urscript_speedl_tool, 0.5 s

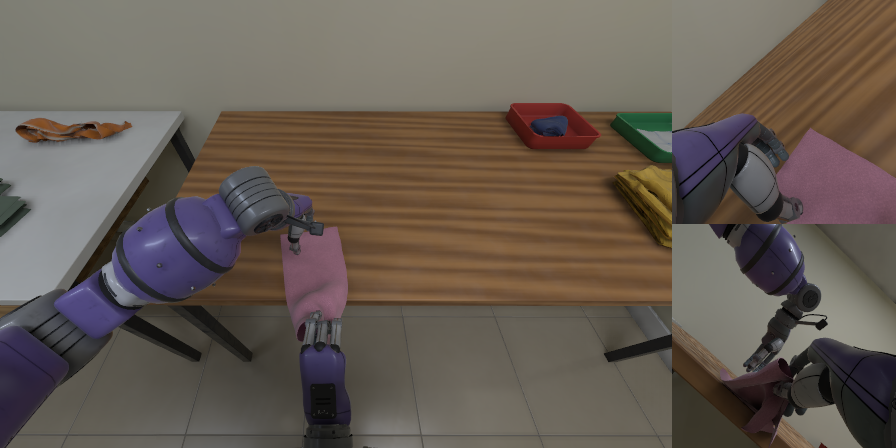R -22 469 139, 8 52 85, -13 -84 53, 0, tips 24 58 120, 22 70 125, 5 40 120, -12 50 119. L -73 448 319, -2 100 -6, -20 -7 -98, 50, tips 15 -15 124, 21 -79 125, 4 -80 126, -13 -80 121. Base. Head 0 52. Camera 507, 0 78 62, 100 0 0

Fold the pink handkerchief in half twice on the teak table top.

speedl(in_tool([0.005, -0.018, 0.015, 0.00, 0.00, 0.00]), a=5) # right
rq_move(255) # right
set_thumb([0.000, 0.000, 0.000]) # right
set_index([0.000, 0.000, 0.000]) # right
set_middle([0.000, 0.000, 0.000]) # right
set_ring([0.000, 0.000, 0.000]) # right
speedl(in_tool([0.024, 0.026, 0.059, -0.02, 0.02, 0.02]), a=5) # left
rq_move(122) # left
set_thumb([0.000, 0.000, 0.000]) # left
set_index([0.000, 0.000, 0.000]) # left
set_middle([0.000, 0.000, 0.000]) # left
set_ring([0.000, 0.000, 0.000]) # left
set_base([0.000, 0.000, 0.000])
set_head([0.00, 0.00])
